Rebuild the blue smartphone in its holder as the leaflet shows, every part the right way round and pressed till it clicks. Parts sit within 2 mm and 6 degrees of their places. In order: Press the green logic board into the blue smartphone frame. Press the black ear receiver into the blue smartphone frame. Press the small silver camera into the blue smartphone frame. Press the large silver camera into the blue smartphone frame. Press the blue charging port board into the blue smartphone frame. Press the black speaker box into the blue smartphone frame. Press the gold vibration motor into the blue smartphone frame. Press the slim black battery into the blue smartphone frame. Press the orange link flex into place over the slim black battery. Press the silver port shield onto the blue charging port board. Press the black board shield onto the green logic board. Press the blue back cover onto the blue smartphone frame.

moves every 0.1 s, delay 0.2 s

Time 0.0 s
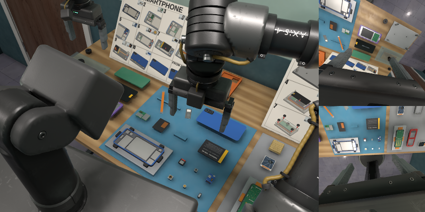C547 R522628360500600500591500458110e576559330 L444631443500600500410500543110e397560404

hold
R500498500 L500498500
R500494500e500494500 L500494500e500494500
R500489500e500488500 L500488500e500488500
R500483499e501483501 L500483499e499482500
R500478499e500479500 L500478499e500479500
R500473500e499475498 L500473500e501475499
R500472500e499474498 L500472500e502475498
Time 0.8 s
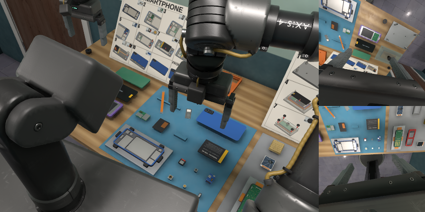C547 R522623360500600500591500458110e576552330 L444625443500600500410500543110e397554404

R500474500e499476499 L500474500e501476499
R500477500e500478500 L500477500e500478500
R500478500e500478500 L500478500e500478500
R500479500e500478500 L500479500e500478500
R500479499e500478500 L500478500e500478500
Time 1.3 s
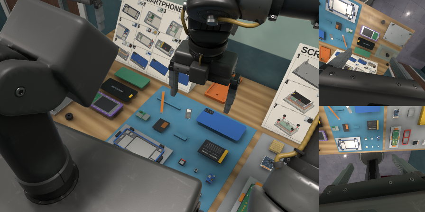C547 R522610360500600500591500458110e575540329 L444612443500600500410500543110e397542403

R500477499e500478500 L500477499e500478500
R500478500e500479500 L500478499e500479500
R500480500e500480500 L500480500e500480500
R500481500e500480501 L500481500e500480501
R500478500e500478500 L500478500e500478500
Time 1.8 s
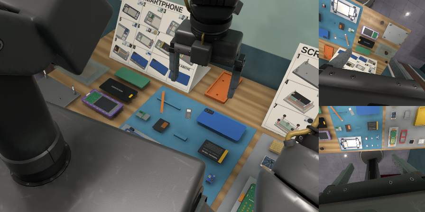C547 R522599360500600500591500457110e575529329 L444601443500600500410500543110e397531403

R500478500e500478500 L500478500e500478500
R500479500e500478500 L500478500e500478500
R500478499e500478500 L500478499e500478500
R500478500e500478500 L500478500e500478500
R500479500e500479500 L500479500e500479500
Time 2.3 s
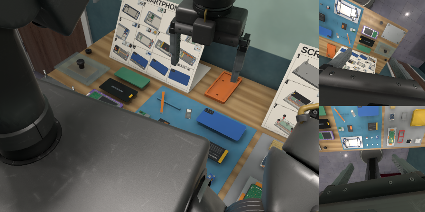C547 R522590360500600500591500458110e575521329 L444592443500600500410500543110e397522403

R500481500e501480501 L500481500e500480501
R500484500e502482503 L500484500e498481502
R500489500e502487503 L500490500e498487502
L500496500
L500499500
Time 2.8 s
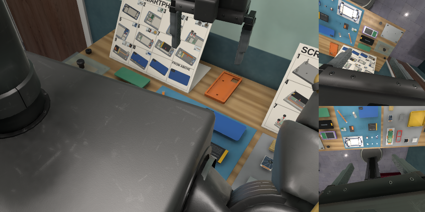C547 R522579360500600500591500458110e576510329 L444582443500600500409500543110e397512403

hold
hold
hold
B500500499
B498500493
B496500481
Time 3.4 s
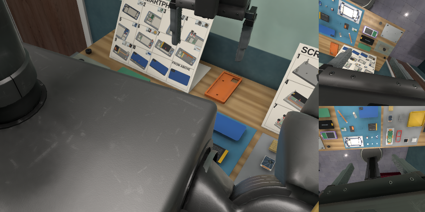C547 R522578360500600500591500458110e576509330 L444581443500600500410500543110e397510404

R501500498 L501499499 B494500468
B491500455
L503499498 B489501445
R502499498 L503499498 B487501436
B485501429
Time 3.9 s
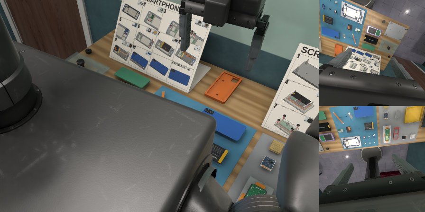C547 R527579353500600500587500450110e578509318 L456581442500600500413500550110e406510406

B484501424
B484501421
B484501421
R500500499 B484501422
B485501426
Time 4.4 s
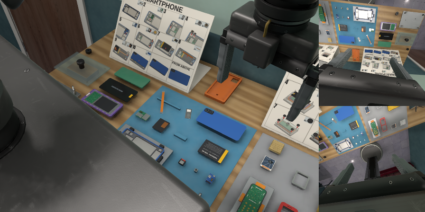C547 R538578327500600500571500429110e578509280 L493581431500600500429500571110e435510410

B486501433
B488501441
B490501451
R499500502 B492500462
L499500502 B494500475
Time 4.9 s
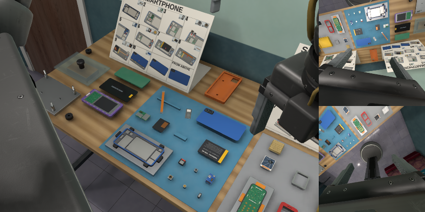C547 R542578298500600500550500414110e569509243 L525581411500600500450500587110e464510406

B497500488
R499499502 L498500502
hold
R500500502
L500500500
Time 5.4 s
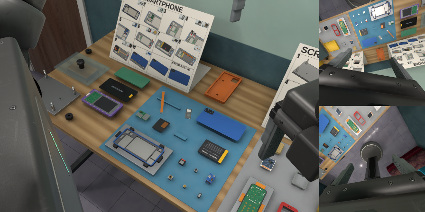C547 R541578290500600500543500410110e563509232 L534580403500600500457500590110e472510403

hold
hold
hold
hold
L497505500500503500500
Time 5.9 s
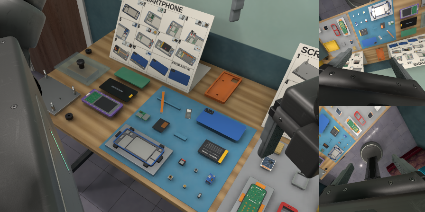C547 R541578290500600500543500410110e563509232 L534581404500600500457500590110e472510403

L494512499500507500500e492501505
L487524499500514500500e487503510
L481534498500521500500e483509516
L476545498500527500500e481518523
L473552498499531500500
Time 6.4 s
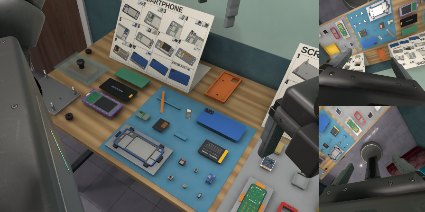C547 R541578290500600500543500410110e564509232 L530587403500600500470500595110e467512407

L472555498499532500500
L472556498500532500500
L472556497500532500500
L472557497500532500500e489539523
L472557497500532500500e488547524
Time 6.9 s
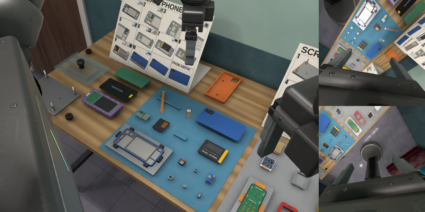C547 R541578291500600500543500410110e564509232 L518611403500600500517500599110e461523417

L472558498500532500500e489548521
L472558498500532500500e487548519
L472558497500531500500e487548516
L474554497500529500500e486545513
L478546498500525500500
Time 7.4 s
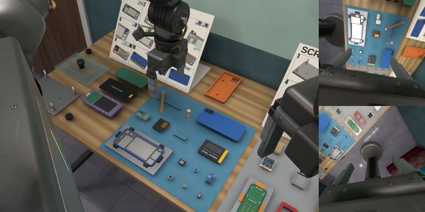C547 R541578290500600500543500410110e563509232 L504640401500600500568500574110e456545427

L484533499500518500500e491528505
L490521499500511500500e493522503
L495510499500505500500
hold
hold
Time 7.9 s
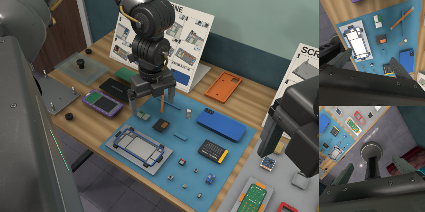C547 R541578290500600500543500410110e564509232 L494661400499600500590500543110e451562431

hold
hold
L499504503500498500460
L497509508500495500460
L494518516500489500460
L492527523500484500460
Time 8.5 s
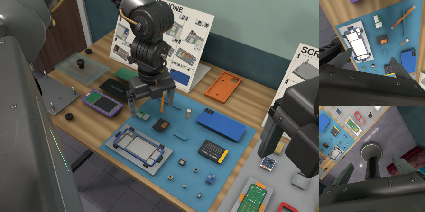C547 R541578290500600500543500410110e564509232 L494662400500600500590500543110e451564431

L490536529500479500460
L488541532500477499461
L489540531500478499500
L490536528500481500500
L494527520501486500500e494518499
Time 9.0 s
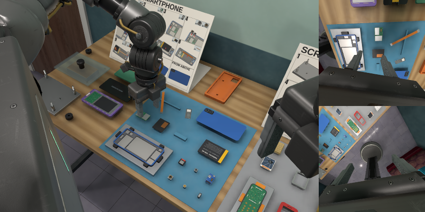C547 R541578290500600500543500410110e564509232 L489679414500600500572501569040e443574432

L496517511501491500500e496513499
L498508505
hold
hold
hold
